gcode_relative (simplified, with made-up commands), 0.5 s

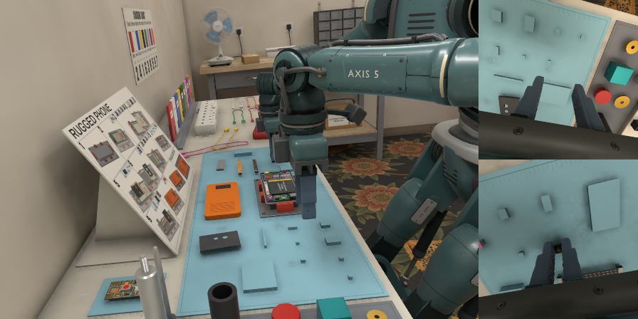R 396 -220 22, 0 0 -100, 0 100 0, 12. L 401 284 124, 0 0 -100, 0 100 0, 40. Base. Camera 497 817 408, 0 -94 -35, -100 3 -9

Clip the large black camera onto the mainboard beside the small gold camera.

T1 G91 G1 X-0.6 Y41.8 Z38.7 A0.0 B0.0 C0.0 S10.0
